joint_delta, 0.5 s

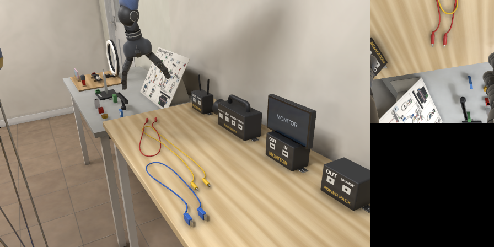R joints 93 45 -113 118 -66 -21 35, 695 -226 205, 23 0 -97, -56 82 -13, 152, tips 0 -92 177, 15 90 178, -15 90 178. Torso joints 889. Base. Camera -352 -1015 558, 79 46 -40, 48 -87 -5

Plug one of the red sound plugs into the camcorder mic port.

R494505481506538453489494t500510500i500490500m500490500 T486 B500500500
